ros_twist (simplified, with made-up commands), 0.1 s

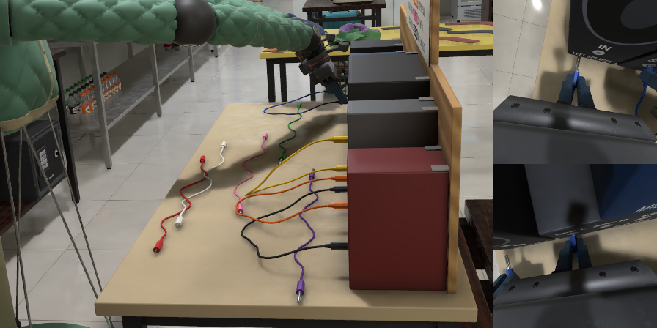R 894 429 60, 48 0 -88, 1 -100 0, 11. L 853 573 60, 50 0 -87, 0 -100 0, 11. Base. Camera 946 -1605 567, -16 93 -32, 99 15 -7

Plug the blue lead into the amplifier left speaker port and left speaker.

right_twist: {linear: {x: 0.023, y: -0.003, z: -0.006}, angular: {x: -0.01, y: -0.02, z: 0.03}}
right_gripper: {position: 0.000}
left_twist: {linear: {x: 0.000, y: 0.000, z: 0.000}, angular: {x: 0.00, y: 0.00, z: 0.00}}
left_gripper: {position: 0.000}
cmd_vel: {linear: {x: 0.000, y: 0.000}, angular: {z: 0.00}}
